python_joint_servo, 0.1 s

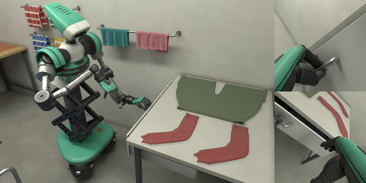R joints 63 50 -53 130 -140 94 -117, 482 -131 276, 0 0 -100, 100 0 0, 96, tips 15 -12 123, 21 106 124, 4 106 125, -13 107 122, -28 104 102. L joints 24 14 -39 79 -90 -36 111, 638 81 105, 83 -1 -56, -56 1 -83, 0, tips 16 -43 123, 22 -51 125, 6 -46 123, -12 -49 122, -28 -57 110. Torso joints 181. Base. Camera 1174 -1045 976, -42 76 -50, 88 47 -4
right.servo_j([1.100, 0.872, -0.927, 2.273, -2.442, 1.633, -2.046])
right.gripper.move(0.096)
right.move_thumb(0.015, -0.012, 0.123)
right.move_index(0.021, 0.106, 0.124)
right.move_middle(0.004, 0.106, 0.125)
right.move_ring(-0.013, 0.107, 0.122)
right.move_little(-0.028, 0.104, 0.102)
left.servo_j([0.411, 0.239, -0.686, 1.385, -1.579, -0.632, 1.930])
left.gripper.move(0.000)
left.move_thumb(0.016, -0.043, 0.123)
left.move_index(0.022, -0.051, 0.125)
left.move_middle(0.006, -0.046, 0.123)
left.move_ring(-0.012, -0.049, 0.122)
left.move_little(-0.028, -0.057, 0.110)
torso.move(0.181)
base.move(0.000, 0.000, 0.000)

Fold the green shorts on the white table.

right.servo_j([1.099, 0.875, -0.926, 2.282, -2.443, 1.637, -2.042])
left.servo_j([0.320, 0.268, -0.688, 1.501, -1.574, -0.666, 1.890])
left.move_thumb(0.021, -0.080, 0.099)
left.move_index(0.019, -0.026, 0.112)
left.move_middle(0.005, -0.038, 0.118)
left.move_ring(-0.011, -0.042, 0.119)
left.move_little(-0.027, -0.052, 0.109)
